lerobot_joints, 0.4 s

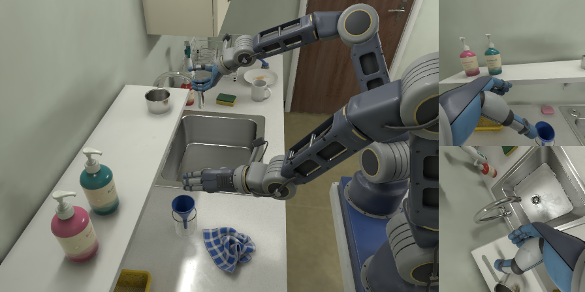R joints 70 38 56 95 129 -17 -1, 790 -435 410, 99 2 -10, -9 -28 -96, 47, tips 12 10 104, 18 69 105, 4 69 105, -11 70 102. L joints 1 11 14 137 2 -34 47, 677 -5 366, 45 -59 -67, -88 -43 -21, 81, tips 13 10 103, 18 -89 104, 3 -90 105, -11 -90 102. Torso joints 734. Camera 560 580 966, 10 -76 -64, -99 -13 0
{"right_j1.pos": 70.1, "right_j2.pos": 38.4, "right_j3.pos": 55.8, "right_j4.pos": 95.1, "right_j5.pos": 129.1, "right_j6.pos": -17.3, "right_j7.pos": -1.5, "right_grip.pos": 59, "right_thumb_x.pos": 12.4, "right_thumb_y.pos": 9.6, "right_thumb_z.pos": 104.2, "right_index_x.pos": 17.5, "right_index_y.pos": 69.5, "right_index_z.pos": 105.2, "right_middle_x.pos": 3.5, "right_middle_y.pos": 69.4, "right_middle_z.pos": 105.1, "right_ring_x.pos": -10.6, "right_ring_y.pos": 70.1, "right_ring_z.pos": 101.9, "left_j1.pos": 0.7, "left_j2.pos": 10.6, "left_j3.pos": 14.4, "left_j4.pos": 137.5, "left_j5.pos": 1.9, "left_j6.pos": -33.6, "left_j7.pos": 47.5, "left_grip.pos": 100, "left_thumb_x.pos": 12.6, "left_thumb_y.pos": 10.3, "left_thumb_z.pos": 103.3, "left_index_x.pos": 17.7, "left_index_y.pos": -89.0, "left_index_z.pos": 104.3, "left_middle_x.pos": 3.4, "left_middle_y.pos": -89.5, "left_middle_z.pos": 105.3, "left_ring_x.pos": -10.5, "left_ring_y.pos": -90.1, "left_ring_z.pos": 102.1, "t1.pos": 734.4}

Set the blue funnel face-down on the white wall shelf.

{"right_j1.pos": 83.7, "right_j2.pos": 39.8, "right_j3.pos": 65.6, "right_j4.pos": 98.7, "right_j5.pos": 131.7, "right_j6.pos": -19.3, "right_j7.pos": -10.0, "right_grip.pos": 76, "right_thumb_x.pos": 12.4, "right_thumb_y.pos": 2.4, "right_thumb_z.pos": 104.2, "right_index_x.pos": 17.5, "right_index_y.pos": 76.8, "right_index_z.pos": 105.2, "right_middle_x.pos": 3.5, "right_middle_y.pos": 76.6, "right_middle_z.pos": 105.1, "right_ring_x.pos": -10.6, "right_ring_y.pos": 77.3, "right_ring_z.pos": 101.9, "left_j1.pos": 4.6, "left_j2.pos": 33.3, "left_j3.pos": 19.1, "left_j4.pos": 135.9, "left_j5.pos": -3.3, "left_j6.pos": -62.4, "left_j7.pos": 56.0, "left_grip.pos": 100, "left_thumb_x.pos": 12.6, "left_thumb_y.pos": 10.3, "left_thumb_z.pos": 103.3, "left_index_x.pos": 17.8, "left_index_y.pos": -89.0, "left_index_z.pos": 104.3, "left_middle_x.pos": 3.4, "left_middle_y.pos": -89.5, "left_middle_z.pos": 105.3, "left_ring_x.pos": -10.6, "left_ring_y.pos": -90.1, "left_ring_z.pos": 102.1, "t1.pos": 734.7}
